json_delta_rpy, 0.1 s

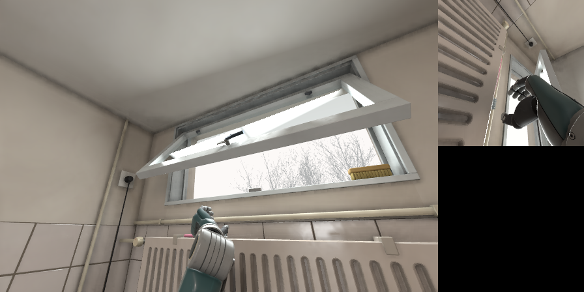R 415 -572 1766, 0 -98 21, 96 7 28, 42, tips 15 18 125, 21 75 125, 4 75 125, -13 76 122, -28 78 109. Camera 91 -64 1746, 48 -76 44, -85 -53 0

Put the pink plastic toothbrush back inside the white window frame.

{"arm": {"position": {"x": -0.6, "y": -4.8, "z": -3.0}, "rotation": {"roll": 0.4, "pitch": 0.3, "yaw": -0.5}, "grip": 0.35, "thumb": {"thumb_x": 0.0, "thumb_y": 6.1, "thumb_z": -1.0}, "index": {"index_x": 0.0, "index_y": -3.0, "index_z": 0.0}, "middle": {"middle_x": -0.5, "middle_y": -2.4, "middle_z": 0.0}}}
